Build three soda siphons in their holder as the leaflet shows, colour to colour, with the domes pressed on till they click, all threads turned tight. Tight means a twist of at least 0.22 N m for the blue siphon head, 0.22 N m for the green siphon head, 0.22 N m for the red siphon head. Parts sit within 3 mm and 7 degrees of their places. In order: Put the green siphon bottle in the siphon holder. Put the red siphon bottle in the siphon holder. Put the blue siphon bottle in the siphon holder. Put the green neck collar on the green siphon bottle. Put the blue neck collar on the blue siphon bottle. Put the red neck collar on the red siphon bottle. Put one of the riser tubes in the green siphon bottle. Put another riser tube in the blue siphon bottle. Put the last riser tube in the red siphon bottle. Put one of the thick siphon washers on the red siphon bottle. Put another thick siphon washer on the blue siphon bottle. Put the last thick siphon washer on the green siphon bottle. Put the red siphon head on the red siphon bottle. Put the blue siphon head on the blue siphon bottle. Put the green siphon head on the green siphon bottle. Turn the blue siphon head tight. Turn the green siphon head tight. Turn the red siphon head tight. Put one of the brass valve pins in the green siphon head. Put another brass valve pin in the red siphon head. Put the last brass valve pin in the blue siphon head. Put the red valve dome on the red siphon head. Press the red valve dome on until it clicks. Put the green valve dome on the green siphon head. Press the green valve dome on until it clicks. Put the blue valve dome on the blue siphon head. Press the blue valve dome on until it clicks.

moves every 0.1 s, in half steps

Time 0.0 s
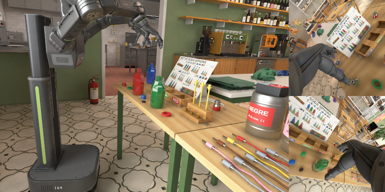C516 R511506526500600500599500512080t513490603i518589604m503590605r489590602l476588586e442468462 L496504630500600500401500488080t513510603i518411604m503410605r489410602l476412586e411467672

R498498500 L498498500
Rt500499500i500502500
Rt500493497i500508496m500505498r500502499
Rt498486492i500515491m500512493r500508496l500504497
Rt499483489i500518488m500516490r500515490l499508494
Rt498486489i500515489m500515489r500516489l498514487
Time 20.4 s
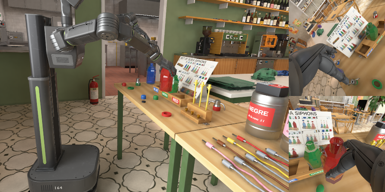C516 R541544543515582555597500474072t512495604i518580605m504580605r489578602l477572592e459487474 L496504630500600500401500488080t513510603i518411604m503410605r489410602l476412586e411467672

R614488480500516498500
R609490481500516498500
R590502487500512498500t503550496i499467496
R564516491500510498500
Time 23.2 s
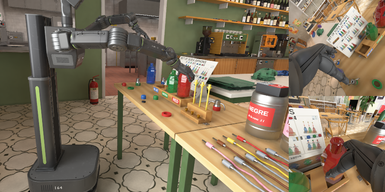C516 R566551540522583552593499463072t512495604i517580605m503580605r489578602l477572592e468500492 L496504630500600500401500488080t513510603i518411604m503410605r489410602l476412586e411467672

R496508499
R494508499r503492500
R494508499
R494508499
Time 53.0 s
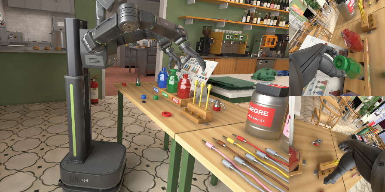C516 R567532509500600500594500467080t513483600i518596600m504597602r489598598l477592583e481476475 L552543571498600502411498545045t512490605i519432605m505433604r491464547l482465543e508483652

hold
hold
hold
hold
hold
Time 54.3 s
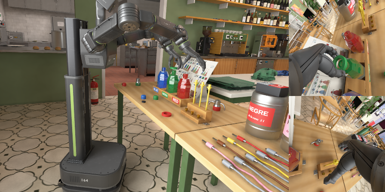C516 R567532509500600500594500467080t513483600i518596600m504597602r489598598l477592583e481476475 L552539571498600502411498545046t512491605i519432605m505433604r491464547l482465543e508482652

hold
L498500500
L500502500
L502506498
L500508500
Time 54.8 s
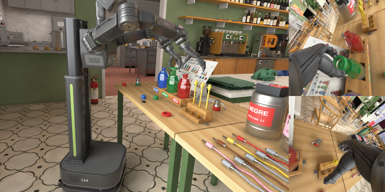C516 R567532509500600500594500467080t513483600i518596600m504597602r489598598l477592583e481476475 L553540571498600502411498545046t512491605i519432605m505433604r491464547l482465543e508482652

L498510500
L498512500
L498512500
L498512500
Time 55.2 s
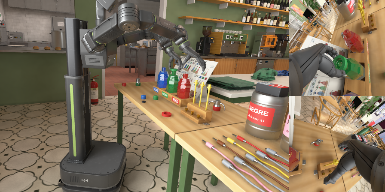C516 R567532509500600500594500467080t513483600i518596600m504597602r489598598l477592583e481476475 L553542571498600502411498545046t512491605i519432605m505433604r491464547l482465543e508483652

L498512502
L498512502
L498512502
L498512502
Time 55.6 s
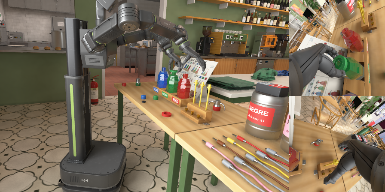C516 R567532509500600500594500467080t513483600i518596600m504597602r489598598l477592583e481476475 L553545571498600502411498545046t512491605i519432605m505433604r491464547l482465543e509484652

L498512500
L498512500
L498512500
L496512502
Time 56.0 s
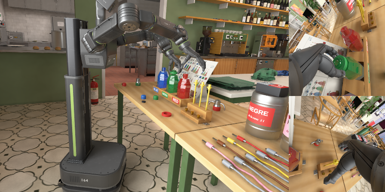C516 R567532509500600500594500467080t513483600i518596600m504597602r489598598l477592583e481476475 L553547571498600502411498545046t512491605i519432605m505433604r491464547l482465543e509486651

L496510502
hold
hold
hold
Lt500490499i500503500m500506499
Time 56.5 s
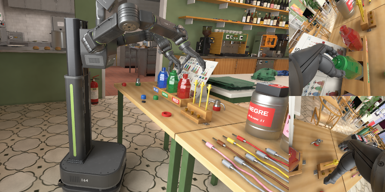C516 R567532509500600500594500467080t513483600i518596600m504597602r489598598l477592583e481476475 L552548571498600502411498545046t512491605i519432605m505433604r491464547l482465543e510486651

L498496502t500497500i500501500m500502500
Lt500501500i500499500m500499500
L498494500t500501500i500499500m500499500
L498480500t500502500i500498500m500498500
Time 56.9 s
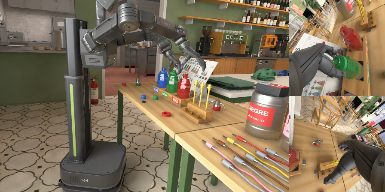C516 R567532509500600500594500467080t513483600i518596600m504597602r489598598l477592583e481476475 L552548571498600502411498545049t512493605i520431605m505431604r491464547l482465543e509486651

L498462504500498500500t500502500i500497500m500498500e494478500
L493442520500496500500t500505500i500494500m500494500r500501501l500500501e484466516
L485434542500494500500t500510500i500489500m500489501l501502502
L476446575500490500500t501511500i500488500m500487501r500501505l500502504
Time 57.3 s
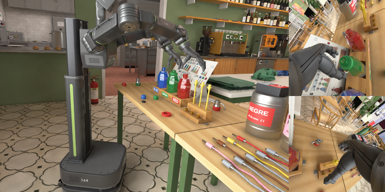C516 R567532509500600500594500467080t513483600i518596600m504597602r489598598l477592583e481476475 L551538575498600501410498543065t512500605i520422605m505422605r491465548l482466544e507481654

L467468603500486500500r500501504l500501503
L463484621500482500500
L460490627500482500500r500501503l501500501e435506602
L460492629500480500500l501500501e427510600
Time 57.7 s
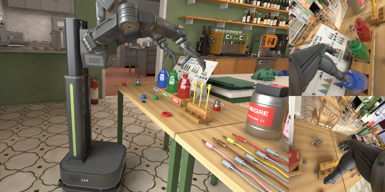C516 R567532509500600500594500467080t513483600i518596600m504597602r489598598l477592583e481476475 L545535596499600501406499533077t513506605i520416605m505416605r491466553l482467547e497481671

L462494629502480500500e421518598
L466494631502480500500r500500502l500500501e417530590
L474494631502480500500l500500501e414538584
L484494632500480500500l500500501e412542574
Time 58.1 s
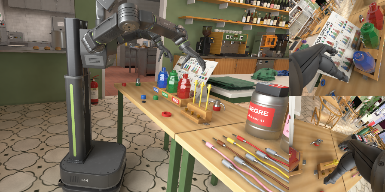C516 R567532509500600500594500467080t513483600i518596600m504597602r489598598l477592583e481476475 L540533619500600500402500521077t513506605i520416605m505416605r491467555l482467548e482485689

L496494632500480502500l500500501
L510494632500480502500l500500501
L522492631502478500500
L535492627502478500500l501500501
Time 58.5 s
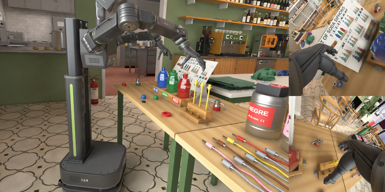C516 R567532509500600500594500467080t513483600i518596600m504597602r489598598l477592583e481476475 L543532642499600500400499509077t513505605i520416605m505416605r491466555l482467549e468493699

L547492623502478500500
L561492618502478500500
L571492612502480498500e508494496
L579496606502480498500e524486489
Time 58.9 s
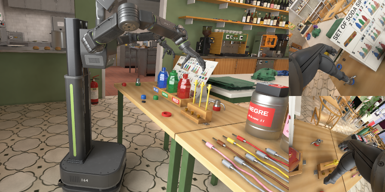C516 R567532509500600500594500467080t513483600i518596600m504597602r489598598l477592583e481476476 L554531663499600499400499496077t513505605i520416605m505416605r491466555l482467550e465496700

L583500602502480498500e534482483
L583512598502480498500e543488479
L581526594502482498500e549490475
L574544584502484498500
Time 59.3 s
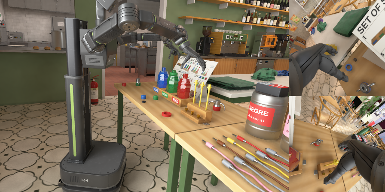C516 R567532509500600500594500467080t513483600i518596600m504597602r489598598l477592583e481476476 L569534680499600499401499485077t513505605i520416605m505416605r491466555l482467550e472493697

L564558572502486496500
L550572557502488496500
L539580545502490498500
L527588533502492498500
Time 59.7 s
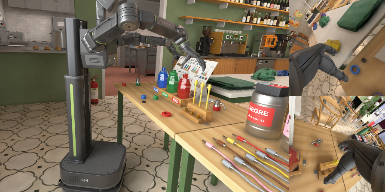C516 R567532509500600500594500467080t513483600i518596600m504597602r489598598l477592583e481476475 L578547690499600499402499478077t513505605i520416605m505416605r491466555l482467550e479496693

L519592523
L512596514e530526483
L506598506
L502598502
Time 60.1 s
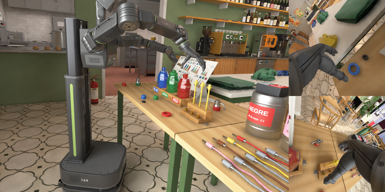C516 R567532509500600500594500467080t513483600i518596600m504597602r489598598l477592583e481476475 L580564693500600500403500477077t513505605i520416605m505416605r491466555l482467550e484500690

L498594500
L498580500
L498560498
L498534498
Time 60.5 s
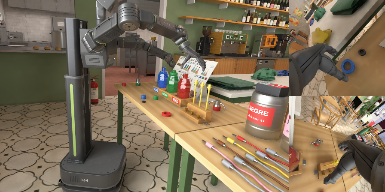C516 R567532509500600500594500467080t513483600i518596600m504597602r489598598l477592583e481476475 L581578693500600500403500477077t513505605i520416605m505416605r491466555l482467550e487506688

hold
hold
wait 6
L496496496
hold
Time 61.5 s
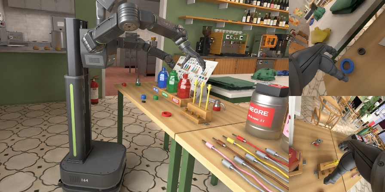C516 R567532509500600500594500467080t513483600i518596600m504597602r489598598l477592583e481476475 L581579693500600500403500477077t513505605i520416605m505416605r491466555l482467550e488507688

hold
L498498498
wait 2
L498508496t500496500i500505500m500505500
L498520494500498500500
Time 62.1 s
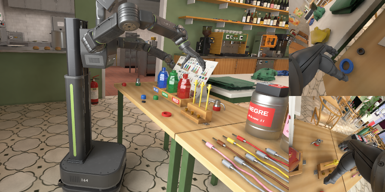C516 R567532509500600500594500467080t513483600i518596600m504597602r489598598l477592583e481476475 L581580692500600500403500477072t513503605i520419605m505418605r491466555l482467550e488507688

L498536494i500505500m500505500
L498544496t500497500i500505500m500505500
L498540496t500497500i500505500m500505500
L498532498t500497500i500505500m500505500
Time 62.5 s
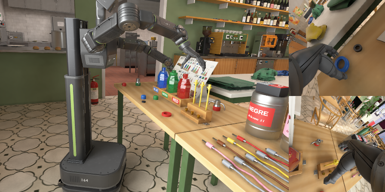C516 R567532509500600500594500467080t513483600i518596600m504597602r489598598l477592583e481476475 L581587692500600500403500476062t513499605i520425605m505425605r491466555l482467550e490511686

L498518498t500497500i500505500m500505500
Lt500497500i500505500m500505500
Lt500497500i500505500m500505500
Lt500497500i500505500m500505500
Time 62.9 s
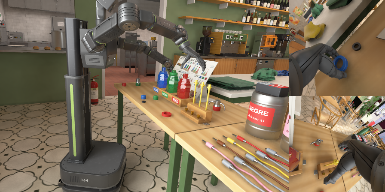C516 R567532509500600500594500467080t513483600i518596600m504597602r489598598l477592583e481476475 L581589692500600500403500476052t513496605i520431605m505431605r491466555l482467550e490512685

Lt500497500i500505500m500505500
Lt500497500i500505500m500505500
Lt499500500i500505500m500505500
Li500501500m500501500
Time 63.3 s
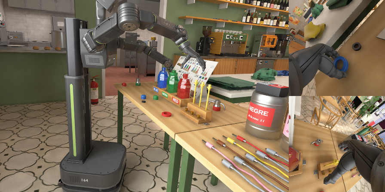C516 R567532509500600500594500467080t513483600i518596600m504597602r489598598l477592583e481476475 L581589692500600500403500476048t513496605i520436605m505436606r491466555l482467550e490512685

Lt500493500i500502500m500502499r500500499l500500499
Lt501485499i500503499m500504498r500500497l500500498
Lt502483499i500506499m500506498
L498494498t501485499l501500498
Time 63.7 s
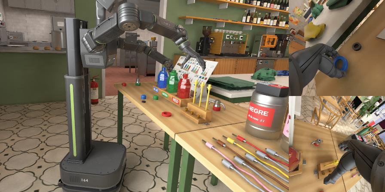C516 R567532509500600500594500467080t513483600i518596600m504597602r489598598l477592583e481476475 L581589692500600500403500476045t513493605i520435605m505435605r491467553l482467548e490512685

L496480498t501484499i499509499m500509499r500500498l501499498
L494462496r500500498e496480508
L486436492500502500500m500509498r500500498l500500498e479462519
L476416485500506500500e467456531
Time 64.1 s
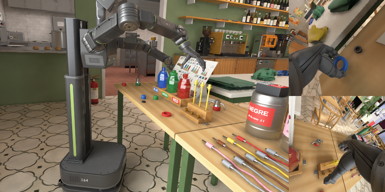C516 R567532509500600500594500467080t513483600i518596600m504597602r489598598l477592583e481476475 L580582691500600500403500476045t513493605i520436605m505436606r492467551l482467546e489509687

L453410473500510500500r500500498l500500498e443456542
L433414460500512500500
L413430450500516500500
L402444443498518502500r500499498l500499499
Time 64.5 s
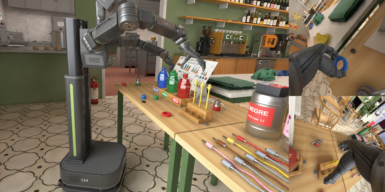C516 R567532509500600500594500467080t513483600i518596600m504597602r489598598l477592583e481476475 L568568685501600500401501484045t513494605i520436605m505436605r492467549l482466544e476502696

L396454439498520502500
L394456435498520502500
L398458431500522502500
L402456427500522502500
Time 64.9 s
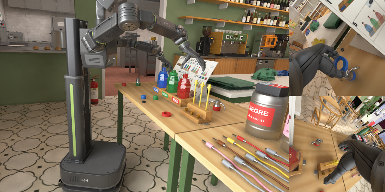C516 R567532509500600500594500467080t513483600i518596600m504597602r489598598l477592583e481476475 L550560673501600500400501497045t513494605i520436605m505436605r492466548l482466543e460504703

L410456419500522502500
L420452412498522502500
L435452402498524502500
L447452395498524502500
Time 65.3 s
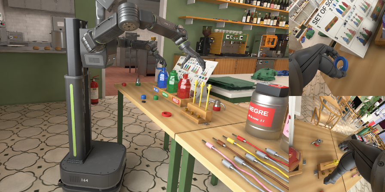C516 R567532509500600500594500467080t513483600i518596600m504597602r489598598l477592583e481476476 L538553660501600500400501508045t513494605i520436605m505436605r492466548l482465543e452506704

L463452387500524502500
L477452383500524502500
L493454382500524500500e577452476
L503456380498522500500
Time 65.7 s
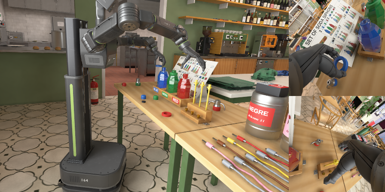C516 R567532509500600500594500467080t513483600i518596600m504597602r489598598l477592583e482476476 L533544637500600500403500524045t513494605i520436605m505436605r492466548l482465543e461501702

L513456380498520500500
L517458380498520500500
L519458380500520500500
L517462382500520500500
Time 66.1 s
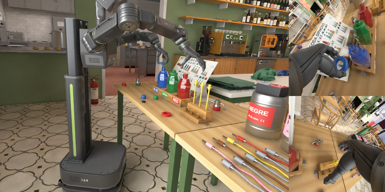C516 R567532509500600500594500467080t513483600i518596600m504597602r489598598l477592583e481476476 L537537616500600501407500536045t513494605i520436605m505436605r492466548l482465543e478490693

L515474396498518500500e574456432
L512490414498514500500
L507510446498510500500
L503522472
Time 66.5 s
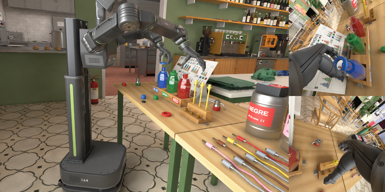C516 R567532509500600500594500467080t513483600i518596600m504597602r489598598l477592583e481476476 L539536602499600500410499544045t513494605i520436605m505436605r492466548l482465543e489484683

L500520492
hold
hold
hold
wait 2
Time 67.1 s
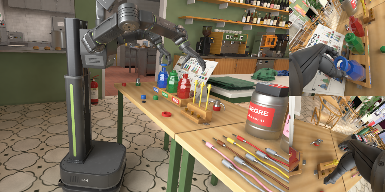C516 R567532509500600500594500467080t513483600i518596600m504597602r489598598l477592583e481476475 L539538601500600500410500544045t513494605i520436605m505436605r492466548l482465543e490485682

hold
hold
hold
L498500502
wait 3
L498500500
L498504498502500498500
L498508498502500496500
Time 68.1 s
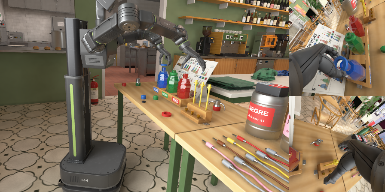C516 R567532509500600500594500467080t513483600i518596600m504597602r489598598l477592583e481476475 L539538601500600500410500544045t513494605i520436605m505436605r492466548l482465543e490486682

L498510498
L498512498
L498512500
L498512500
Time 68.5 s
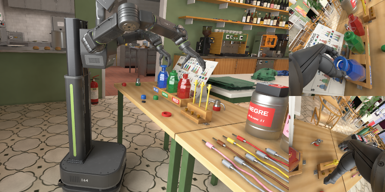C516 R567532509500600500594500467080t513483600i518596600m504597602r489598598l477592583e481476475 L539540601501600501410501544045t513494605i520436605m505436605r492466548l482465543e491486682

L498510500
L498512500
L498512500
L498512500
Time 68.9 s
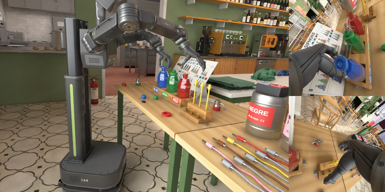C516 R567532509500600500594500467080t513483600i518596600m504597602r489598598l477592583e481476475 L539543601501600501410501544045t513494605i520436605m505436605r492466548l482465543e491488682

L498512500
L498512500
L498510500
L498510500
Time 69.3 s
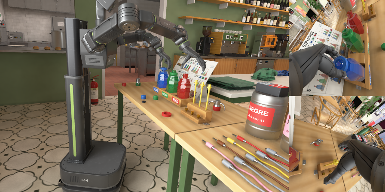C516 R567532509500600500594500467080t513483600i518596600m504597602r489598598l477592583e481476475 L539545601501600501410501544045t513494605i520436605m505436605r492466548l482465543e492489682

L498510500
L498512500
L498512500
L498512502
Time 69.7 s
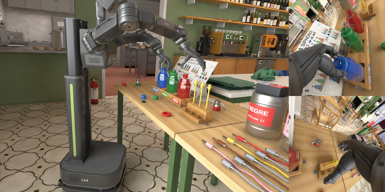C516 R567532509500600500594500467080t513483600i518596600m504597602r489598598l477592583e481476475 L540547601501600501410501544045t513494605i520436605m505436605r492466548l482465543e492490681

hold
hold
hold
hold
Rt500501501i501498501m500499500r500494501
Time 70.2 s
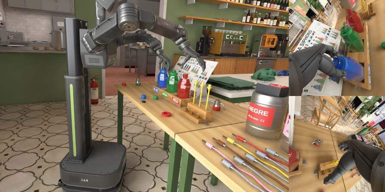C516 R567532509500600500594500467080t513483600i518596600m504597602r489597598l477592583e481476475 L540548601501600501410501544045t514494605i520436605m505436605r492466548l482465543e492490682

Rt500504502i501496503m500497502r500468501l500488506
Rt500506503i502494504m501494503r501443482l503457503
Rt500506503m501494503r502447461l505443481
Ri501496502r504472460l505457461
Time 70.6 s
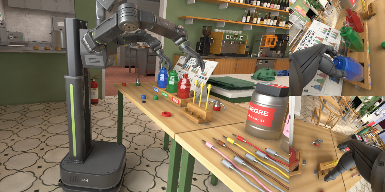C516 R567532509500600500594500467080t512488603i520591604m505591605r491536572l481538577e481476475 L540548601501600501410501544045t514494605i520436605m505436605r492466548l482465543e492490682

Rm501498501r502492477l503485464
Rr500499493l501499485
Rr500499496l500501495
R492500496500498500500t500505501i500495501m500495500 L498500500t500491499i499504499m500504499r500499500
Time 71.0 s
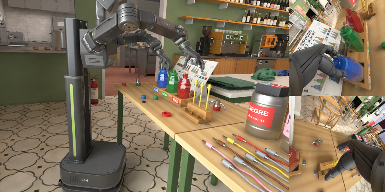C516 R567532509500600500594500467080t513490603i520589604m505590605r492534557l482533551e481476475 L540548601501600501410501544045t514494605i520436605m505436605r492466548l482465543e492490682

R476506487500496500500t500510501i500490501m500489500l500500498 Lt500499500i500501500m500501500r500499500
R457514473500492500500i500494501m500488500 L498498500t500501500i500499500m500499500r500501500
R433524456500488500500t500506500i500495500m500495500 Lt500501500i500498500m500498500r500501500
R416534444500484500500t500504501i500498500m500498500e426546420 L496490500t500502500i500498500m500498500
